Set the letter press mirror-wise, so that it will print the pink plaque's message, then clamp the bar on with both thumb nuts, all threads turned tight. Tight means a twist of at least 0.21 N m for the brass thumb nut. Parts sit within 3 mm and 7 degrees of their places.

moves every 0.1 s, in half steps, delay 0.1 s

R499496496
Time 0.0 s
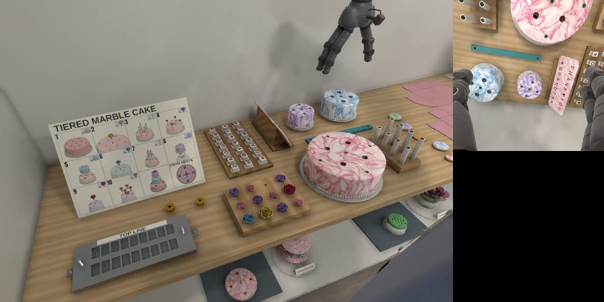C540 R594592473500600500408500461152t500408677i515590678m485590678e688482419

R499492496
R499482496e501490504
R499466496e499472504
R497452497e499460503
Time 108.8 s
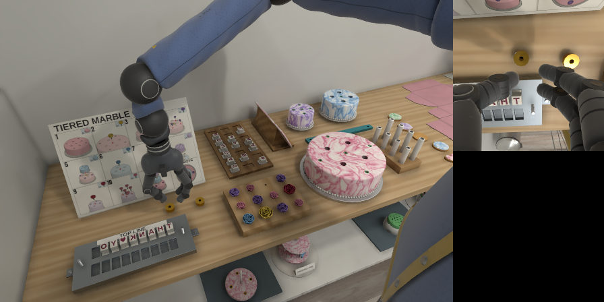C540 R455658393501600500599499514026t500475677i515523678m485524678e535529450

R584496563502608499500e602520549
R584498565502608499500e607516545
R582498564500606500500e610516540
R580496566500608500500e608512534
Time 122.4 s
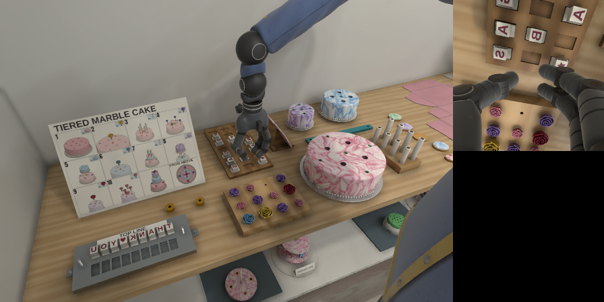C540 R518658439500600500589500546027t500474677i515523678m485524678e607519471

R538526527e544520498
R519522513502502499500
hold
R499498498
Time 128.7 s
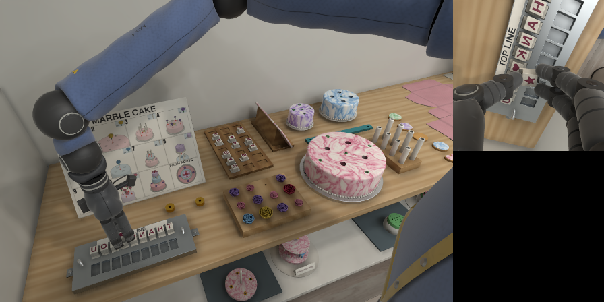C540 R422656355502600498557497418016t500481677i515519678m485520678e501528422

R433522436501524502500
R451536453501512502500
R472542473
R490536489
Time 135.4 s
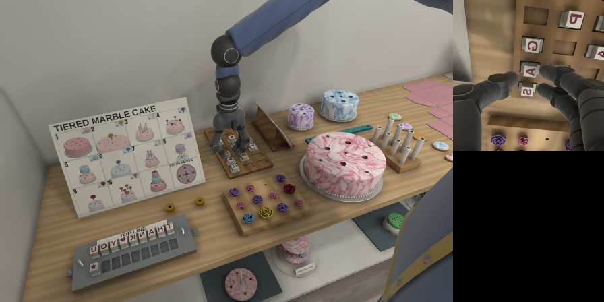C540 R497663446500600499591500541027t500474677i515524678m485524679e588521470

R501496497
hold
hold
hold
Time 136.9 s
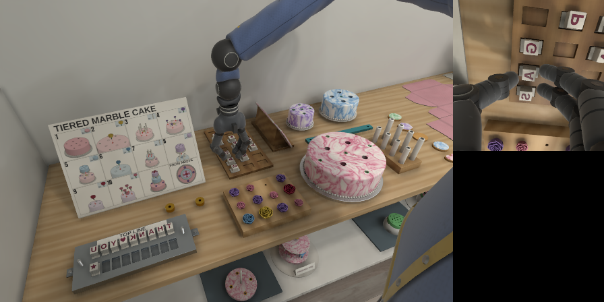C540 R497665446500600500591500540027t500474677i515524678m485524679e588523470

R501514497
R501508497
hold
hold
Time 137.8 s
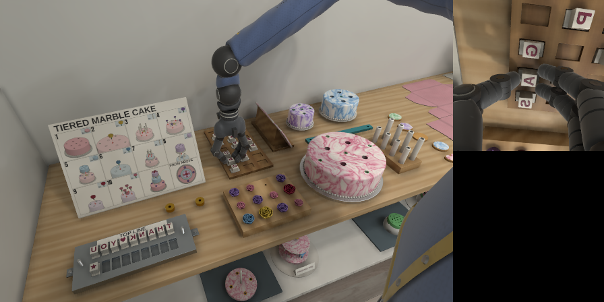C540 R497669446500600500591500540020t500478676i515521678m485520678e587526469

Rt500499500i500495500m500501500
Ri500494500
Rt500502500i500499500m500497499
Rt500505499i500499499m500495499
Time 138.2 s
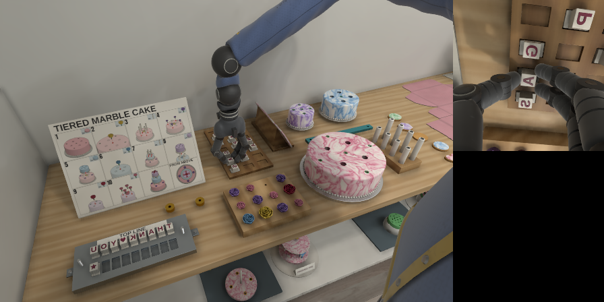C540 R497669446500600500591500540019t500478677i515518679m485520678e587526469

Rm500496499
Ri500498499
Ri500497499m500496499
Rt500505498
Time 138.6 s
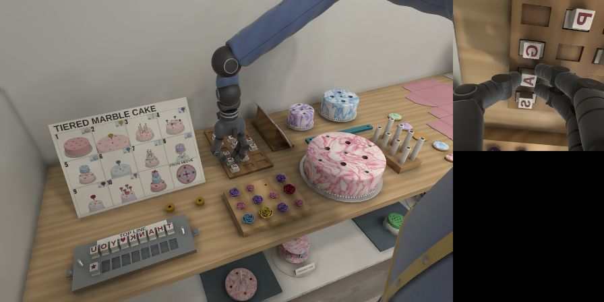C540 R497669446500600500591500541017t500479677i515518678m485519678e587526469

R501488496
R500474494
R494454487t500504499m500495499
R484440478
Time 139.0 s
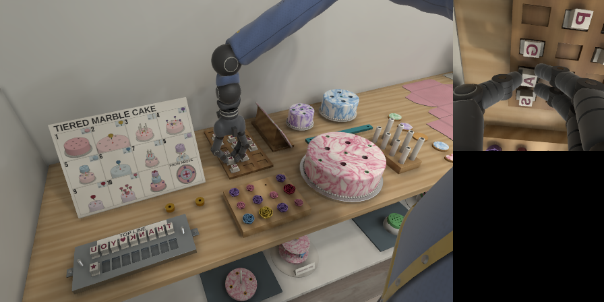C540 R497667446500600500591500541016t500480676i515518678m485519678e588525470

R467440458i500497499m500495498
R446454431e435478487
R429470412
R423488405m500496499
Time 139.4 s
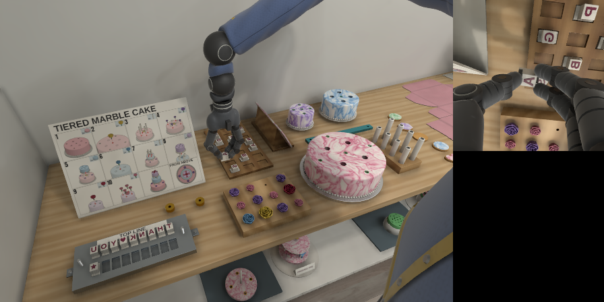C540 R490656438499600500591501541016t500479677i515517678m485518678e581519468

R421498399
R419496400e394508465
R423498399e395506461
R421496399e395508454
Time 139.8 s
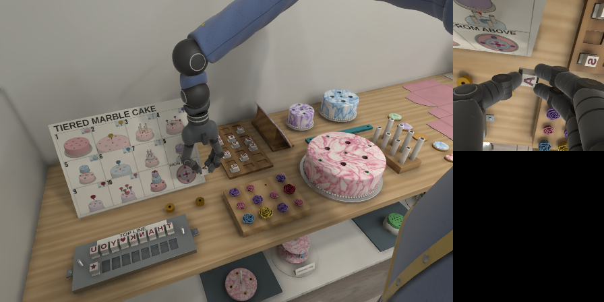C540 R474655417500600500591500540016t500480677i515517678m485519678e559520462

R421496399500510500500
R421498399500528500500
R419498400500550500500
R419498400500570500500t500505498m500494498
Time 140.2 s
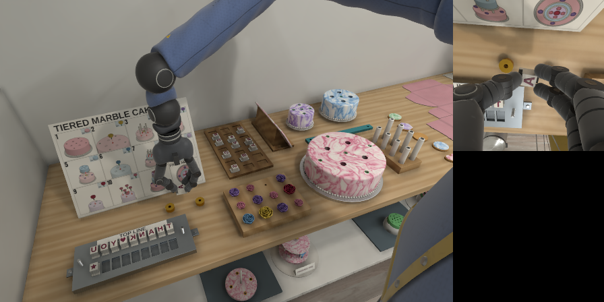C540 R457655396500600500595500532016t500480677i515517678m485519678e537522452

R419498398500584500500i500497499e408538435
R421498399500590500500t500506498e413534432
R421496399500590500500i500496499e421540431
R422496401500588500500t500505498e421546425
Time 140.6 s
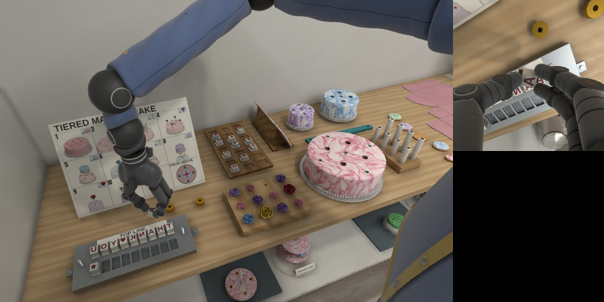C540 R439655375501600500597499475016t500480676i515517678m485519678e517530438

R422500403500586500500e421520418
R424502403498586501500e416478410
R434516414499572503500e429486418
R447528435501546502500e452522436
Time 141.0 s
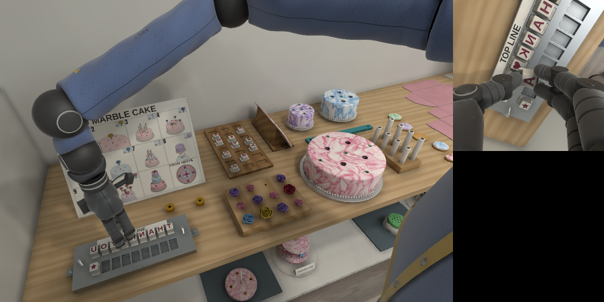C540 R423656355502600498562497422015t500480676i515516678m485519678e500532420

R468540460500522500500e474542458
R485538480t500504499i500498499
R496526493t500505499
R501512496t500504499
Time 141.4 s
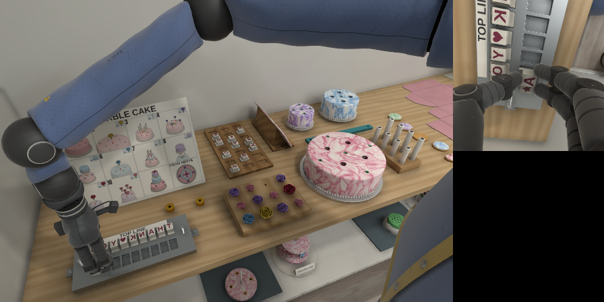C540 R414663345502600498543497410015t500480676i515516678m485519678e492537410

R501500497501500502500i500499500m500495498
hold
R501498497
hold
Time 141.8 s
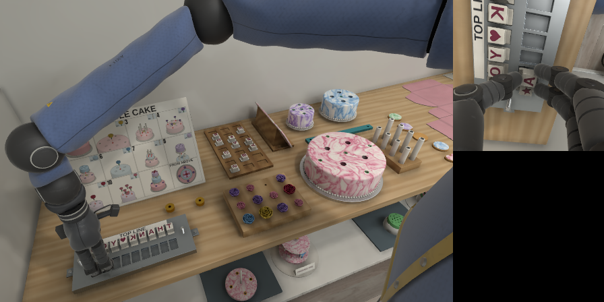C540 R414665345501600498544498410015t500480677i515517678m485518678e492538409

hold
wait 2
R503498497
hold
hold
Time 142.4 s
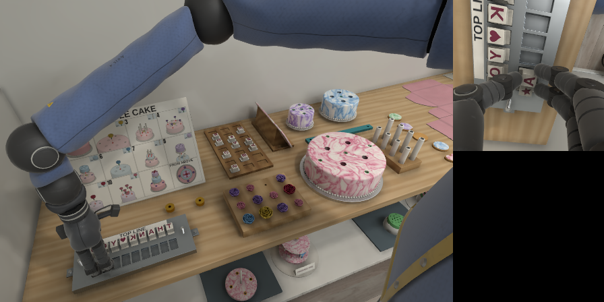C540 R415665345501600498544498410015t500480677i515517678m485519678e492538410

R501498497
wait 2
R502500499499496503500
R502502499499490503500
R502506499
R499508498
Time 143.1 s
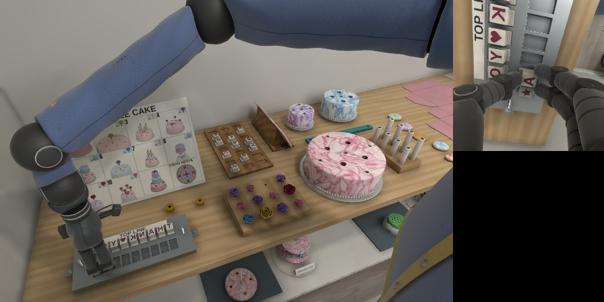C540 R415666345500600497547498412015t500480677i515517678m485519678e493539411

R499510498
R501508497
R503506497
hold
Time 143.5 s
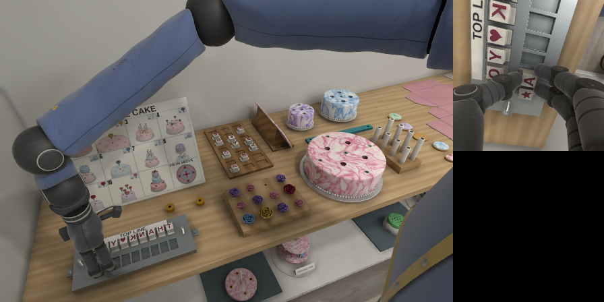C540 R415668345500600497548497412015t500480676i515517678m485519678e493540410

hold
Rt500502499m500496499
Rt500501500i500499500m500499500
Rt500499500i500501500m500501500
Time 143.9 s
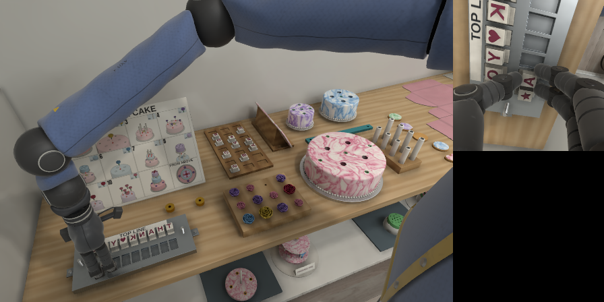C540 R415668345500600497547498412016t500480677i515517678m485519678e493540410

Rt500498500i500503500m500502500
Rt500497500i500504500m500503500
Rt500496500i500505500m500504500
Ri500505500
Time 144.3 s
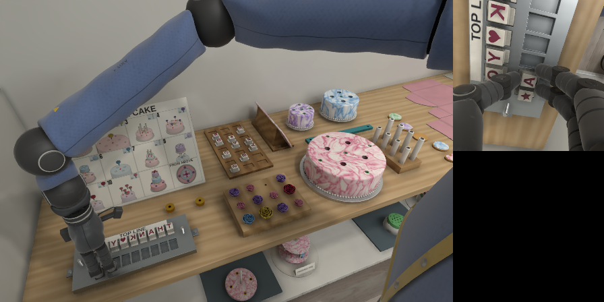C540 R415668345500600497547498412020t500477677i515519678m485521678e493540410

hold
hold
hold
R499496498
R502482499
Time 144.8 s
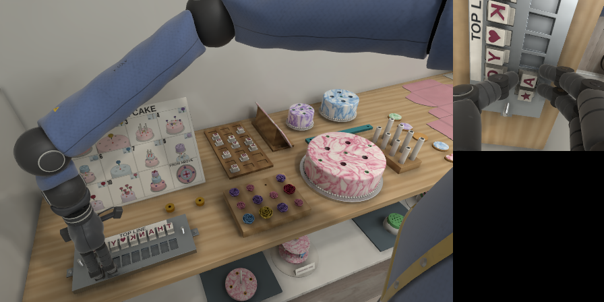C540 R415668345500600497547498412027t500474677i515524678m485524678e493540410

R506466504
R521454518500492500500
R537454536500482500500
R556464562500460500500e542452558
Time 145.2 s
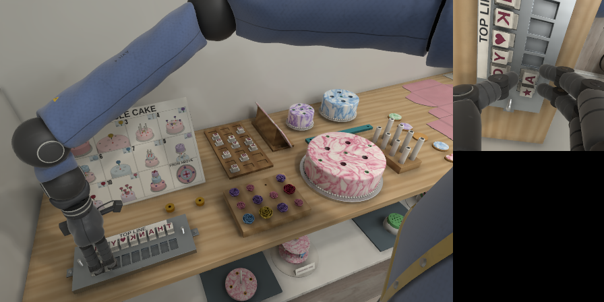C540 R416663347500600497549498413027t500474677i515524678m485524678e495536413

R573480582502440499500
R582490591502428499500
R585496592502424499500
R585496594502424499500
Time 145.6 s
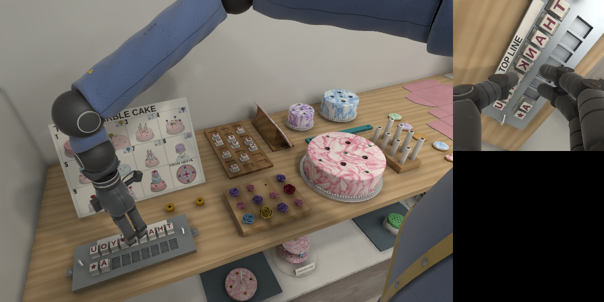C540 R431658363500600498579499439027t500474677i515524678m485524678e506526428

R585498594502422499500e573456563
R585498592502424499500
R585496592502424499500
R585496594502424499500
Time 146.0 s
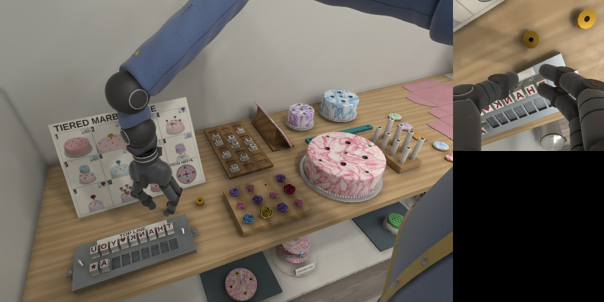C540 R448658384500600500600500490027t500474677i515524678m485524678e522517442

R586496596500428500500e591466554
R585498594500450500500e594474551
R585498592500478500500e595486547
R585498594
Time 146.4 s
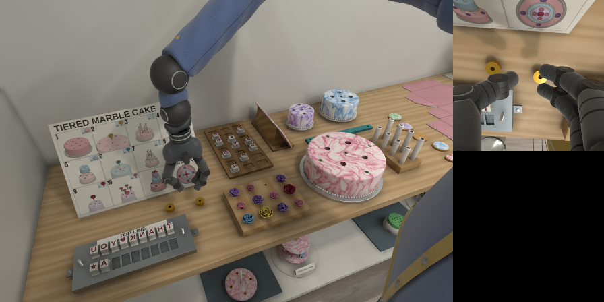C540 R467658405499600500593501538027t500474677i515524678m485524678e542509453

R586496596
R581496600
R573498600501500497500
R559498603e605534533
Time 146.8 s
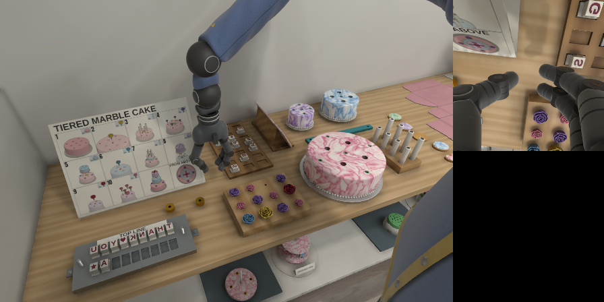C540 R484658426499600500592501540027t500474677i515524678m485524678e566508463

R548498609502500499500e614570532
R546498615e605570525
R540498617
R531502603
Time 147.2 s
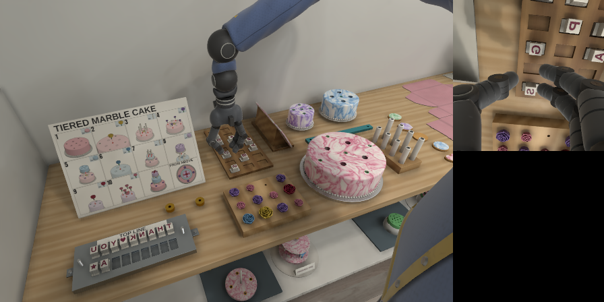C540 R496658450500600500592500540027t500474677i515524678m485524678e589518469

R524508587
R519520559
R511526534
R505520515
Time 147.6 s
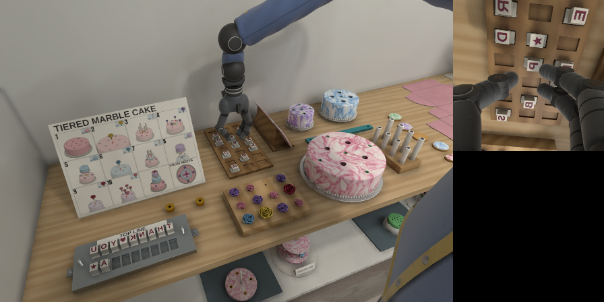C540 R502661469500600500592500540027t500474677i515524678m485524678e597521470

hold
hold
hold
hold
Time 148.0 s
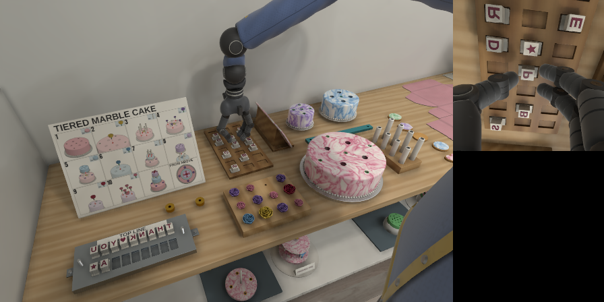C540 R503664471500600500592500540027t500474677i515524678m485524678e597522470

hold
R499496496
hold
hold
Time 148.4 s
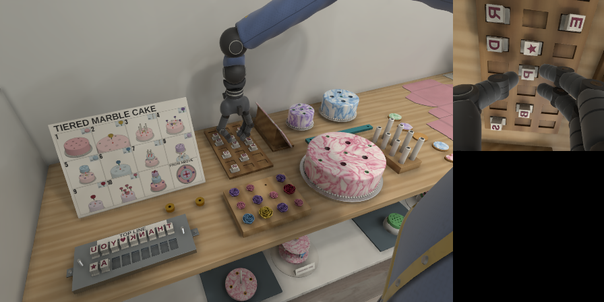C540 R502663471500600501592500540027t500474677i515524678m485524678e597522470

hold
R501506496
R500516494
R501520496500498500500
R499518498
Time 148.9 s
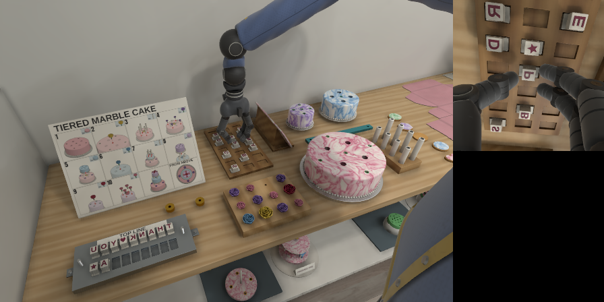C540 R502665471500600501592500540027t500474677i515524678m485524678e596523470

R501514497500500500500
R501510496
hold
hold
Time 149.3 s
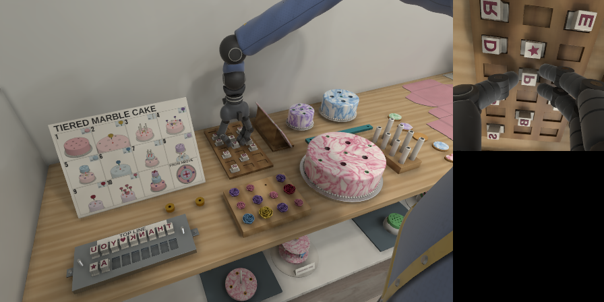C540 R502669471500600500591500541027t500474677i515524678m485524678e595525470

hold
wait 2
R500496500
hold
hold
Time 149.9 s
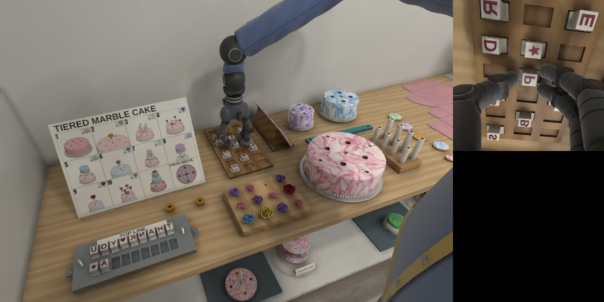C540 R502669471500600500591500541027t500474677i515524678m485524678e595525470

hold
Rt500506500i500494500m500494500
hold
Rt500506500i500494500m500494500
Rt500502500i500494500m500499500
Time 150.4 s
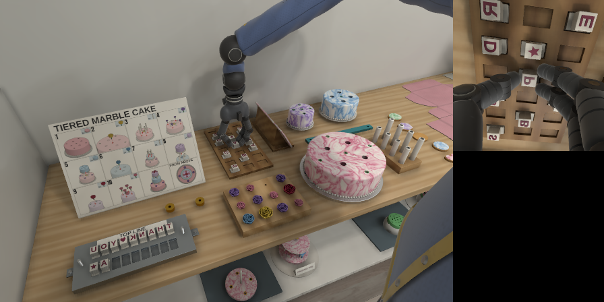C540 R502669471500600500591500541019t500478677i515520678m485520679e595525470

Ri500499499m500498499
Rt500504498i500498498m500495498
Rt500506498i500497499m500494498
Rt500505498i500497499
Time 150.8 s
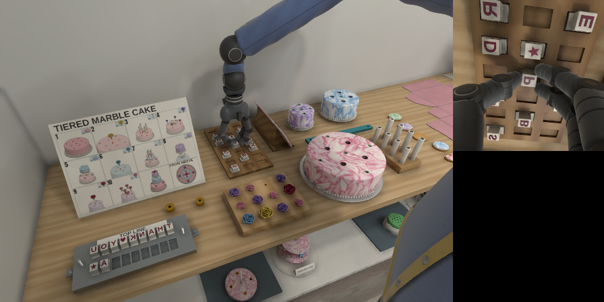C540 R502669471500600500591500541017t500479677i515518678m485520679e595525470

hold
hold
hold
hold
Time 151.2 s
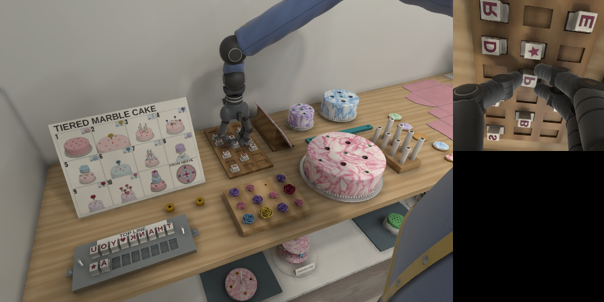C540 R502669471500600500591500541016t500480677i515517678m485519678e595525470

R501488496e496492499
R500472494
R497454484500502500500
R493438471500506500500
R486440444499516498500
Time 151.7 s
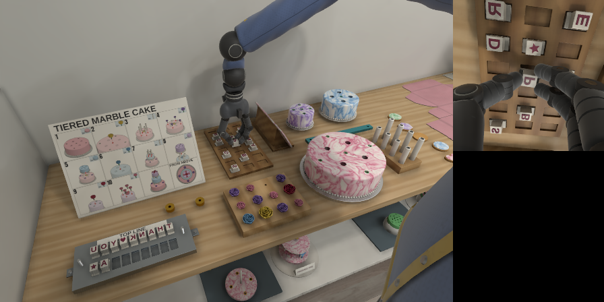C540 R502664470500600500592500540015t500480677i515517678m485519678e596522470

R477456411499528498500
R467476387499536498500t500505498m500494498e459500497
R466490375499538498500t500506498i500497499e439506493
R458496377499538498500m500493498e427512490
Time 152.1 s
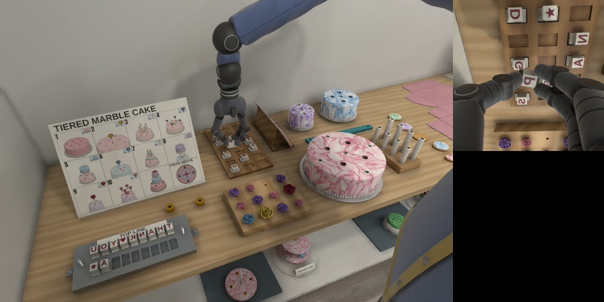C540 R497655453500600500597500523015t500480676i515517678m485519678e592519470

R450498379499540498500e418514487
R439498383500540500500e410520481
R428498389500540500500e399520474
R421498393497540499500e393520468
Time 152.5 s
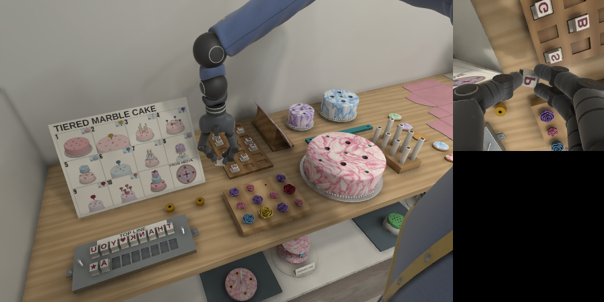C540 R487655428501600501600499494015t500481676i515517678m485519678e574521467

R419494398497540499500e396516464
R416496397500540500500
R418500396500540500500
R417498399498540501500
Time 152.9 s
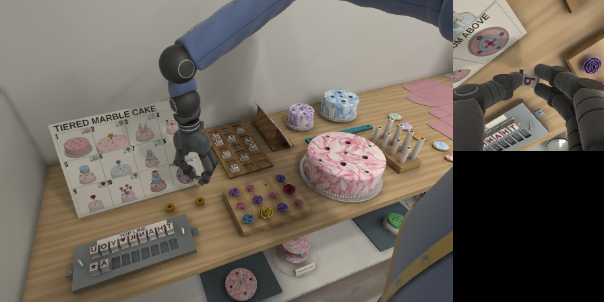C540 R469655406502600500594498465015t500481676i515517678m485519678e551525459

R416498397498540501500e400522444
R416498397501540502500
R416496397501540502500
R419498398500540500500
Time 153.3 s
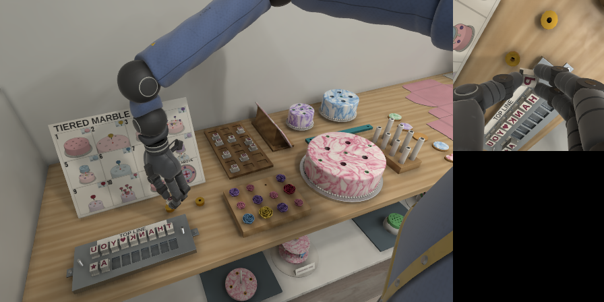C540 R451655385502600499579498439015t500481676i515517678m485519678e529529447

R416496397500540500500e405508421
R419498398501538502500e405488415
R420500402499538503500e417498418
R430512413499532503500e432522425
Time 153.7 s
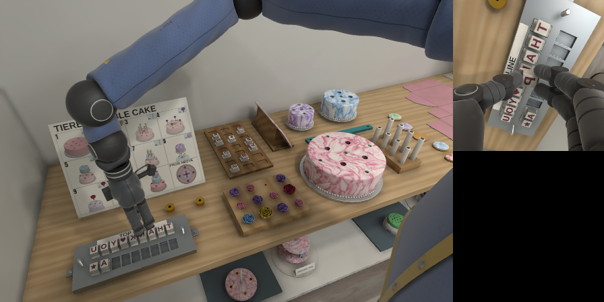C540 R433656363502600498559498419015t500481676i515516678m485519678e509531430

R446532429500520500500e450538436
R467540456501510502500e467540456
R482540478e484534476
R495530491e494528489
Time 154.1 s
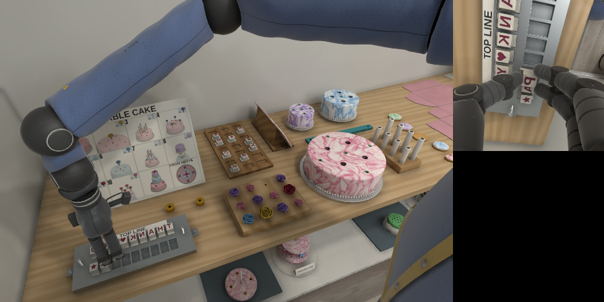C540 R421661348501600498544498410015t500481676i515516678m485519678e497536416

R499512496t500504499i500499500m500495498e499512496
hold
R501498497500500500500
Ri500499500
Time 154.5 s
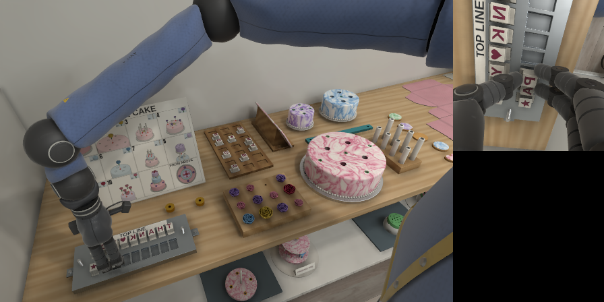C540 R420665347500600498544498410015t500481677i515517678m485519678e496539415

hold
hold
hold
hold
R504498499
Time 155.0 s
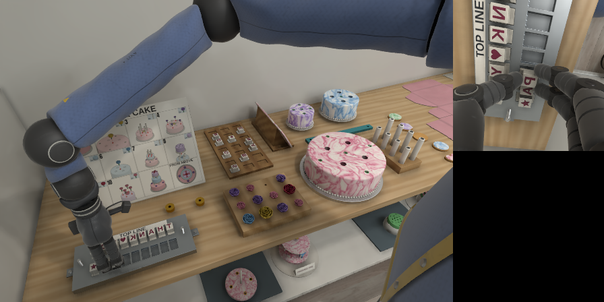C540 R420665348501600498544498410015t500481677i515517678m485519678e496539415

hold
hold
R501498497
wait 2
R503500495502494499500
R503502495504490501500
